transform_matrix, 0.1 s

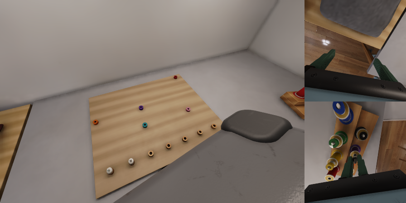R 83 -850 106, 0 0 -100, -100 -7 0, 13. L 352 507 181, 0 0 -100, 0 -100 0, 110. Base. Head -30 50. Camera 207 -38 418, 56 -32 -77, -50 -87 0
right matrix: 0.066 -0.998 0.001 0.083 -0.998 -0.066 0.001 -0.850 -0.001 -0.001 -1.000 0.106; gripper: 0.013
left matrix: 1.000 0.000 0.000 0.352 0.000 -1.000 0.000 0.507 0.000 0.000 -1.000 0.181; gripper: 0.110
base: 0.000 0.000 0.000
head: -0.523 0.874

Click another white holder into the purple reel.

right matrix: 0.069 -0.998 0.001 0.084 -0.998 -0.069 0.000 -0.849 0.000 -0.001 -1.000 0.100; gripper: 0.000
